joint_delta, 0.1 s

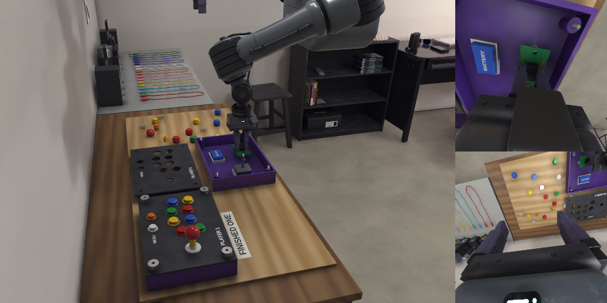R joints 13 132 -2 131 -69 39 132, 305 -421 490, 0 0 -100, 0 100 0, 94. L joints 66 -11 -117 91 -68 -24 103, 232 -93 57, 0 -1 -100, -100 0 0, 19. Torso joints 709. Base. Camera 597 1168 720, -22 -86 -46, -97 25 0

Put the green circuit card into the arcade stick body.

L499500499499501499497494 B500500500
